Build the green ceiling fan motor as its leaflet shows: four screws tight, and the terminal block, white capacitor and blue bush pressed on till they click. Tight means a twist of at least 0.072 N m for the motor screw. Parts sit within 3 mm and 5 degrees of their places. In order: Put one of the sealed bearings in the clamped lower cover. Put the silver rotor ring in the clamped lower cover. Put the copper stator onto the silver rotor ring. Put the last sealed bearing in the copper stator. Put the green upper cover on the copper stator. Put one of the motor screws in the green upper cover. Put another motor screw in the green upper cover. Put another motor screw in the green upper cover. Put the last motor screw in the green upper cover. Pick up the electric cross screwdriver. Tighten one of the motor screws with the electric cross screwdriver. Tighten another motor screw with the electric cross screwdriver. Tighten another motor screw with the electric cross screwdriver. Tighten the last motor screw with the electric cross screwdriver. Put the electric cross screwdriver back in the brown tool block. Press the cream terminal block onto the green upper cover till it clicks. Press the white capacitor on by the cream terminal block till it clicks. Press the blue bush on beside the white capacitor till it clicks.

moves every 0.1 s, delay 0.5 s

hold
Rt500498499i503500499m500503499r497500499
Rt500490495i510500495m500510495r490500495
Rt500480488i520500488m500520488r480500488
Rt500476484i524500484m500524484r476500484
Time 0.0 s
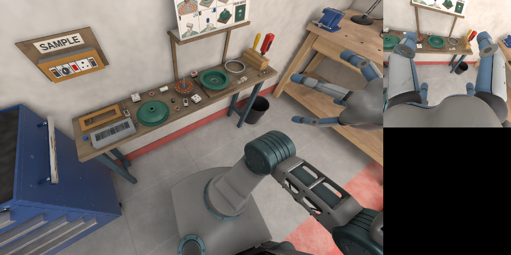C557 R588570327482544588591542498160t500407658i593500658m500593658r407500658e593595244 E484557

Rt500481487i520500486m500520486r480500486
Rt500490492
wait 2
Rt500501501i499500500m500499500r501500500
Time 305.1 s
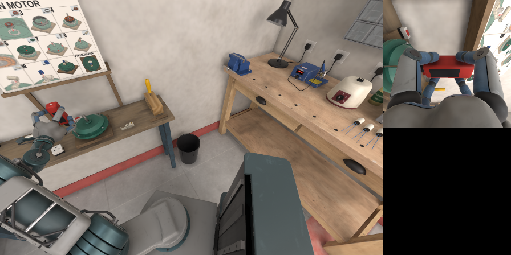C548 R343619380473503596567429522057t500462656i539500657m500538657r460500657e396574282 E422548

Ri454498473m499453470r545498477
R500499500i454498473m499453470r545498477
Ri454498473m499453470r545498477
Ri454498473m499453470r545498477
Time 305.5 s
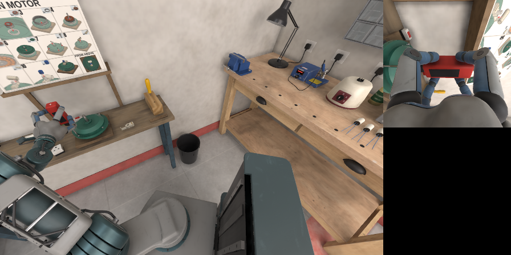C548 R343619380469504595566429525057t500462656i539500657m500538656r460500657e398572282 E422548

R497497500500502500500i454498473m499453470r545498477
R493492499500505500500i454498472m499453470r545498477
R483490501500505500500i454498472m499453470r545498477
R469492505i454498473m499453470r545498477
R463496515i454498473m499453470r545498477
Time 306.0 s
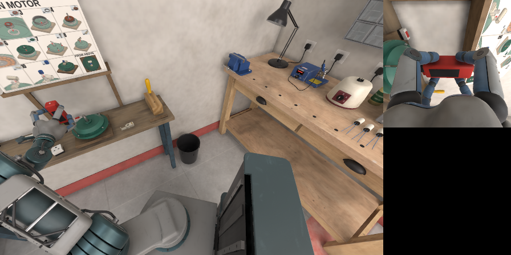C548 R344618380469504595566429524057t500462656i539500657m500538656r460500657e398572282 E422548

R466498526501500501500i454498473m499453470r545498477
R477499537i454498472m499453470r545498477
R485500543i454498472m499453470r545498477
R494500541500499500500i454498473m499453470r545498477
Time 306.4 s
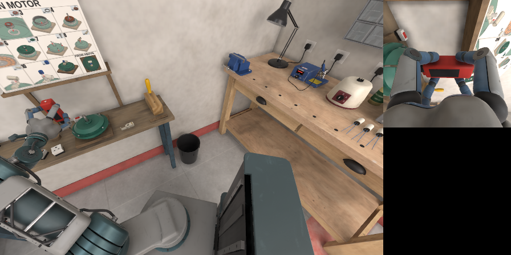C548 R339615381475504597567429521057t500462656i539500656m500538656r460500657e395573282 E422548

R504499534i454498473m499453470r545498477
R509499525i454498472m499453470r545497477
R509499516i454498472m499453470r545497477
R505500509i454498473m499453470r545497477
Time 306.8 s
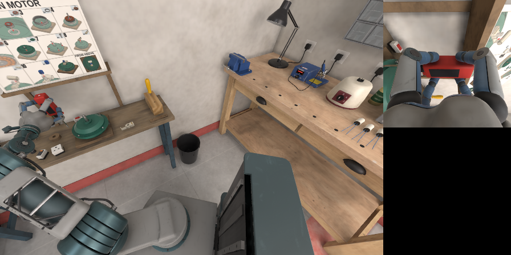C548 R326614392476503597568429520057t500462656i539500657m500538656r460500657e388582289 E422548

Ri454498473m499453470r545497477
Ri454498473m499453470r545497477
Ri454498472m499453470r545497477
Ri454498472m499453470r545497477
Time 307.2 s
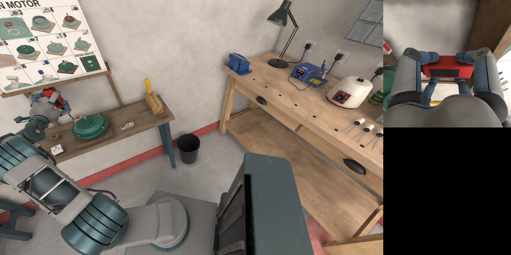C548 R327615405475504597568429520057t500462656i539500657m500538656r460500657e387584300 E422548

Ri454497472m499453470r545497477
Ri454497473m499454470r545497477
Ri454497473m499454470r545497477
Ri454497472m499454470r545497477
Ri454497473m499454471r545497477
Ri454497473m499454471r545497477
Ri454497473m499454471r545497477
R501503500i454497473m499454471r545497477
R501508500i454497473m499454471r545497477
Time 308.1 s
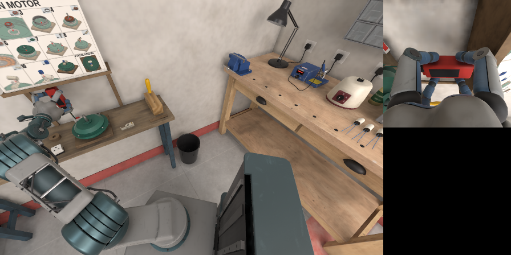C548 R328615407475504597568429520057t500462656i539500657m500538656r460500657e388584301 E422548

R501509500i454497473m499454471r545497477
R500505500i454497473m499454471r545497477
R500502500i454497473m499454471r545497477
Ri454497473m499454471r545497477
Ri454497473m499454471r545497477
Ri454497473m499454471r545497477
Ri454497473m499454471r545497477
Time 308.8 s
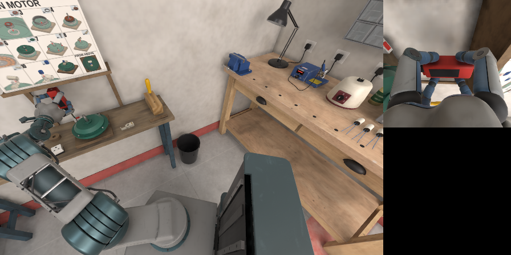C548 R328618407475504597568429520057t500462656i539500657m500538656r460500657e388585302 E422548

R500501501i454497473m499454471r545497477
R500503501i454497473m499454471r545497477
R500505500i454497473m499454471r545497477
R500506500i454497473m499454471r545497477
R500507501i454497473m499454471r545497477
Ri454497473m499454471r545497477
R500507501i454497473m499454471r545497477
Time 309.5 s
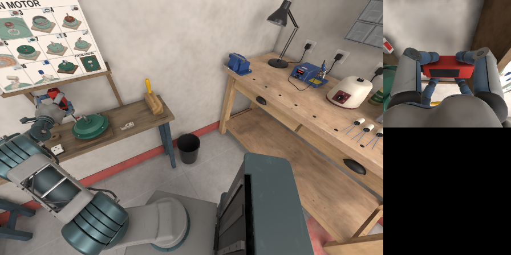C548 R328618407475504597568429520057t500462656i539500657m500538656r460500657e387585302 E422548

R500508501i454497472m499454471r545497477
Ri454497472r545497477
Ri454497472r545497477
Ri454497473r545497477
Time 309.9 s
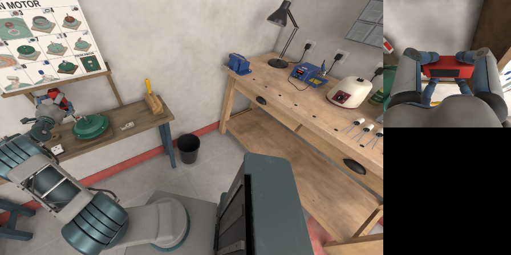C548 R328618407475503597568429520057t500462656i539500657m500538656r460500657e387586302 E422548

Ri454497473r545497477
Ri454497472r545497477
Ri454497472r545497477
R499508501i454497472r545497477
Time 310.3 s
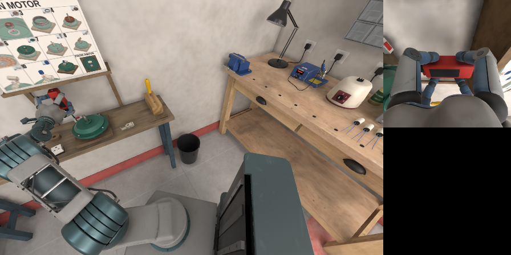C548 R328618407475503597568430520057t500462656i539500657m500538656r460500657e387586302 E422548

Ri454497472r545497477
Ri454497472r545497477
Ri454497472r545497477
Ri454497473r545497477
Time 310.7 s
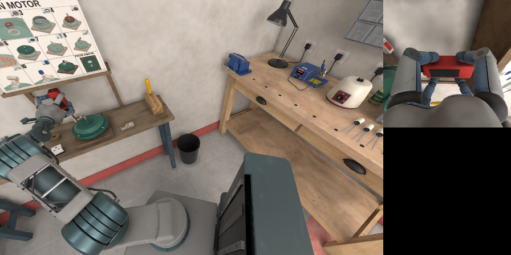C548 R328618407475503597568430520057t500462656i539500657m500538656r460500657e387586302 E422548

Ri454497473r545497477
Ri454497473r545497477
R500508501i454497473r545497477
Ri454497473r545497477
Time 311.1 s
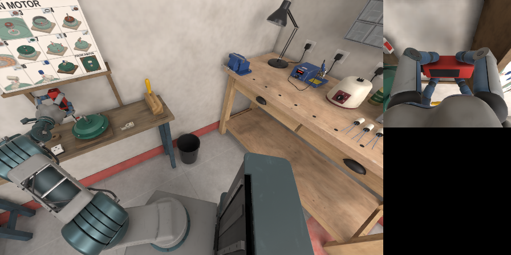C548 R328619407475503597568429520057t500462656i539500657m500538656r460500657e387586302 E422548

Ri454497472r545497476
Ri454497473r545497477
Ri454497473r545497477
Ri454497472r545497476
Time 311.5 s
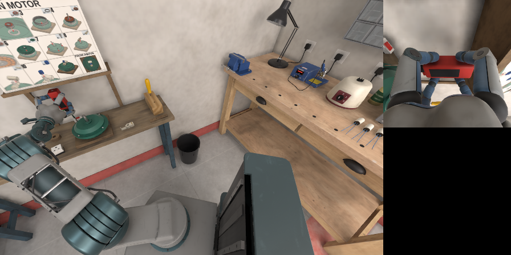C548 R328619407475503597568429520057t500462656i539500657m500538656r460500657e387586302 E422548

Ri454497472r545497476
Ri454497472r545497476
R499508501i454497472r545497476
Ri454497472r545497477
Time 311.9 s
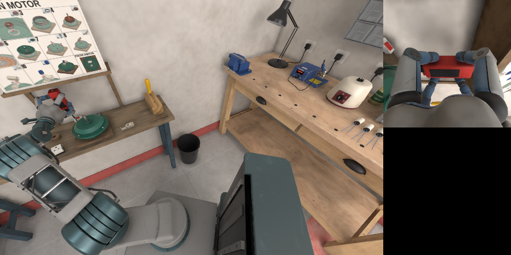C548 R328619407475503597568430520057t500462656i539500657m500538656r460500657e387586302 E422548

Ri454497472r545497477
Ri454497472r545497476
Ri454497472m500454472r545497477
Ri454497472r545497477
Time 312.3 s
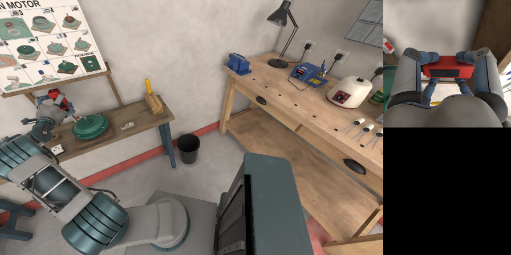C548 R328619407475503597568430520057t500462656i539500657m500538656r460500657e387586302 E422548

R500507501i454497472r545497476
Ri454497472r545497476
Ri454497472r545497476
R500508501i454497472r545497476
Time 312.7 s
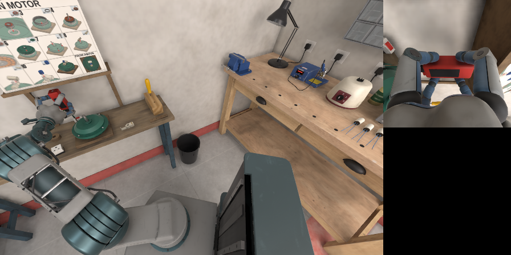C548 R328619407475503597568429520057t500462656i539500657m500538656r460500657e387586302 E422548

Ri454497472r545497476
Ri454497472r545497476
Ri454497472r545497476
Ri454497472r545497476
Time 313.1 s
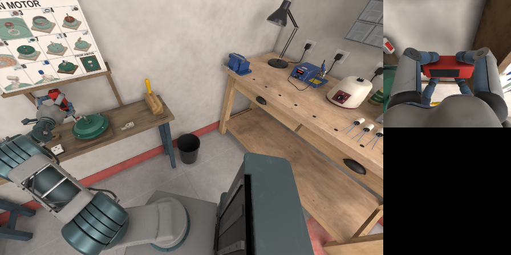C548 R328619407474503597568429520057t500462656i539500657m500538656r460500657e387586302 E422548

Ri454497472r545497476
Ri454497472r545497476
Ri454497472r545497476
Ri454497472r545497476
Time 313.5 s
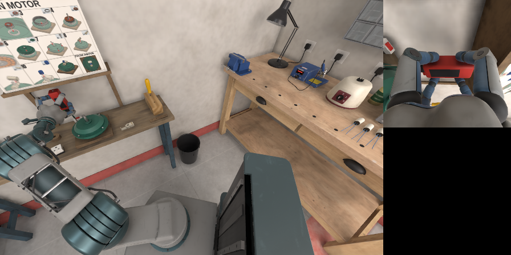C548 R328619407473503596568430521057t500462656i539500656m500539656r460500657e387586303 E422548

Ri454497472r545497476
Ri454497472r545497476
R499507501i454497472r545497476
R500504501499499499500i454497472r545497476
R500501501500497500500i454497472r545497476
R501500501500497500500i454497472r545497476
R501498501i454497472r545497476
R500496501i454497473r545497477
R500494500i454497473r545497477
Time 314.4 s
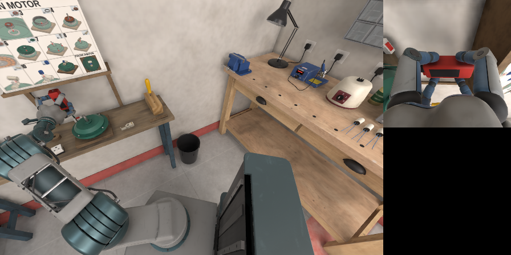C548 R328619407473503596568429521057t500462656i539500656m500539656r460500657e387586303 E422548

Ri454497473r545497477
R501494500i454497473r545497477
Ri454497473r545497477
Ri454497473r545497477
